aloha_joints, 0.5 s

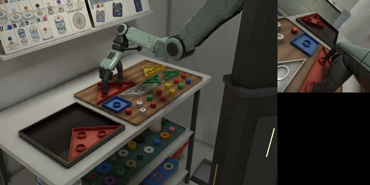R joints -30 33 61 37 -98 -94, 502 381 51, 0 0 -100, -62 79 0, 60, tips 19 2 149, 20 110 150, 8 52 90, -14 49 80. Torso joints 704. Base. Camera -795 565 718, 85 -21 -48, -23 -97 1
[-0.523, 0.567, 1.065, 0.646, -1.706, -1.645, 0.52, 0.019, 0.002, 0.149, 0.020, 0.110, 0.150, 0.008, 0.052, 0.090, -0.014, 0.049, 0.080, 0.704, 0.000, 0.000, 0.000]

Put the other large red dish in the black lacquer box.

[-0.524, 0.573, 0.986, 0.640, -1.645, -1.690, 0.52, 0.019, 0.002, 0.149, 0.020, 0.110, 0.150, 0.008, 0.052, 0.090, -0.014, 0.049, 0.080, 0.705, 0.000, 0.000, 0.000]
